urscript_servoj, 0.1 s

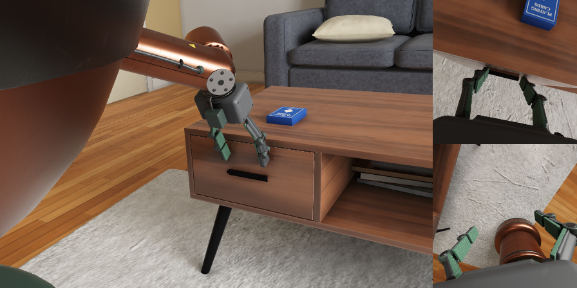R joints 65 30 -65 115 62 -100 91, 509 7 659, 0 0 -100, 0 -100 0, 138. L joints -7 32 3 84 13 -49 48, 407 660 386, 32 33 -89, 71 -71 -1, 84. Torso joints 227. Camera 177 -156 713, 19 92 -33, 97 -23 -6
servoj([1.1385, 0.5150, -1.1310, 2.0096, 1.0816, -1.7466, 1.5938]) # right
rq_move(0) # right
servoj([-0.1139, 0.5576, 0.0552, 1.4601, 0.2286, -0.8545, 0.8322]) # left
rq_move(99) # left
set_torso([0.227])

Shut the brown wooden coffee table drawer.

servoj([1.1392, 0.5135, -1.1314, 2.0072, 1.0818, -1.7466, 1.5934]) # right
servoj([-0.1029, 0.5555, 0.0612, 1.4445, 0.2125, -0.8422, 0.8397]) # left
rq_move(100) # left
